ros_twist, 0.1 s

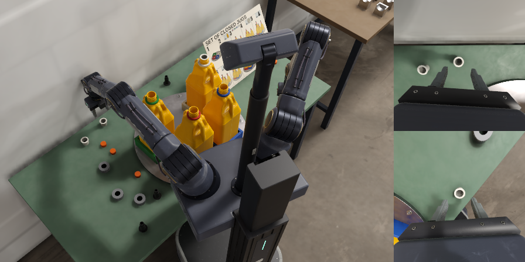R 349 -455 85, 0 0 -100, -53 -85 0, 56. L 667 366 97, 10 2 -99, 25 -97 1, 56. Base. Camera -622 457 1620, 53 -24 -81, -42 -91 0

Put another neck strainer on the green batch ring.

right_twist: {linear: {x: 0.000, y: 0.000, z: 0.000}, angular: {x: 0.00, y: 0.00, z: 0.00}}
right_gripper: {position: 0.056}
left_twist: {linear: {x: 0.005, y: 0.009, z: -0.031}, angular: {x: 0.00, y: -0.03, z: 0.03}}
left_gripper: {position: 0.056}
cmd_vel: {linear: {x: 0.000, y: 0.000}, angular: {z: 0.00}}
